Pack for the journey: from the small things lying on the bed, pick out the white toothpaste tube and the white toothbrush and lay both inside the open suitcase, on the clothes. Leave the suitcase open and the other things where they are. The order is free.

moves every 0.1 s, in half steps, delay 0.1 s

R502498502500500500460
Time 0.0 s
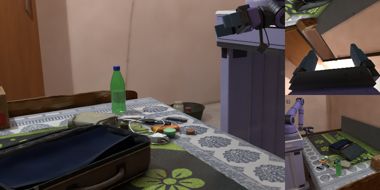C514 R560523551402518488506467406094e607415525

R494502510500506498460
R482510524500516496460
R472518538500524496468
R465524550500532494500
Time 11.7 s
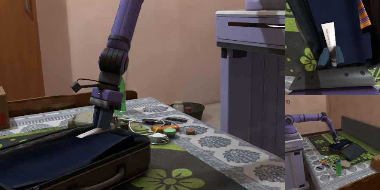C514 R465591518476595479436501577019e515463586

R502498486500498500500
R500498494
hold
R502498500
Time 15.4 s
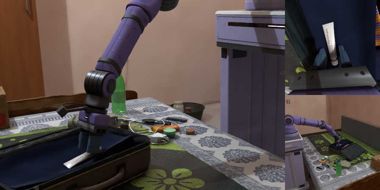C514 R456606512478595479435501576036e520492584

R526420546500520500484e472372520
R529432570500526500500e482374516
R529458594500528498500e494392510
R527480608500528498500
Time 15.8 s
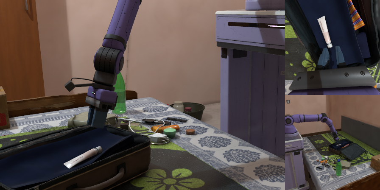C514 R462589524474595482447502585020e515465588

R525494610500528498500
R525502610500528498500
R525504610500526498500
R525502608500526498500
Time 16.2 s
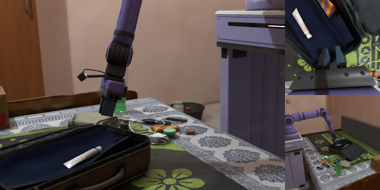C514 R466588545472595486464503593020e517448583

R525500610502528500500
R525500608502528500500
R523500608500528500500
R523500610500528500500e506508488
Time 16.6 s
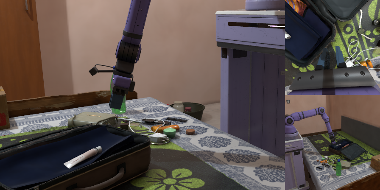C514 R472589571471595492486504599020e525445569

R525500608500526500500e500510498
R525502606500526500500e492510510
R525502608500526500500e484510520
R525500604500526498500e482510528
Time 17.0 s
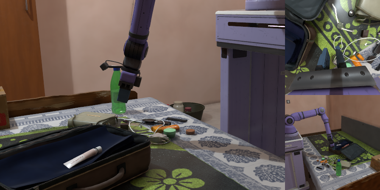C514 R477590595470595497506505600020e525446569

R525500608500528498500e478510536
R523502606500526500500
R523502604500526500500
R525500606500526500500
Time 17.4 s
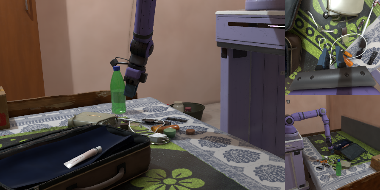C514 R483590618471596503526505596020e521448576

R527502606498526500500e473512558
R525512606500526500500e473522560
R523522598500526498500e473530562
R519536574500524498500
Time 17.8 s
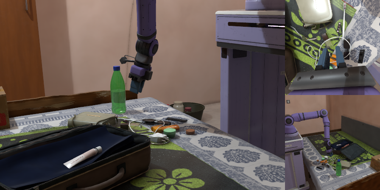C514 R488592641472596508545505589020e515451589

R515548550500520500500
R506540524500514500500
R502524508500508500500
R502512500
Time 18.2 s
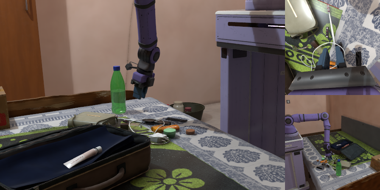C514 R490601650474596511556505582020e511460598

hold
R500498498
hold
hold
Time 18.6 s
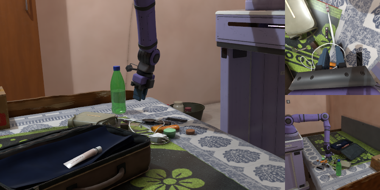C514 R490603650474596512557506582020e511462599

hold
R496520504
R488546508
R484564510500498500500e498564516
R482566510
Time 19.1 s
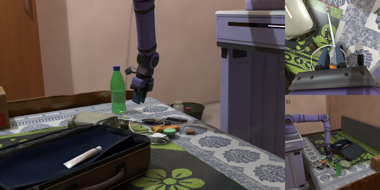C514 R489608651474596511557505582020e510466601

R484558508
R488544508500500502500
R490538506
R492532502
